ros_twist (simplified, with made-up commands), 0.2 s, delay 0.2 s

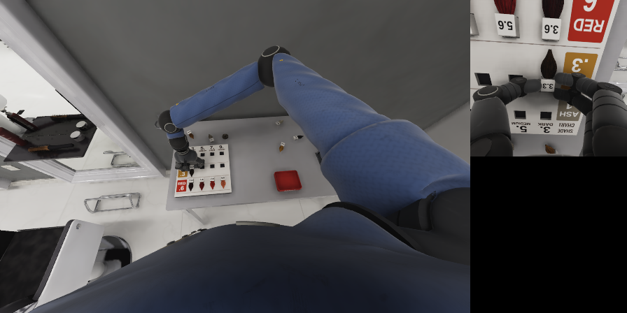R 575 172 839, 0 1 -100, 7 100 1, 20, tips 0 -23 159, 15 19 160, -15 19 160. Base. Head -9 59. Camera 125 -12 1661, 51 -8 -86, -15 -99 0

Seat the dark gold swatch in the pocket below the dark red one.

twist: {linear: {x: 0.000, y: 0.000, z: 0.000}, angular: {x: 0.00, y: 0.00, z: 0.00}}
gripper: {position: 0.027}
thumb: {thumb_x: 0.000, thumb_y: -0.015, thumb_z: -0.001}
index: {index_x: 0.000, index_y: 0.017, index_z: -0.001}
middle: {middle_x: 0.000, middle_y: 0.018, middle_z: 0.000}
cmd_vel: {linear: {x: 0.000, y: 0.000}, angular: {z: 0.00}}
head: {pan: 0.00, tilt: 0.00}
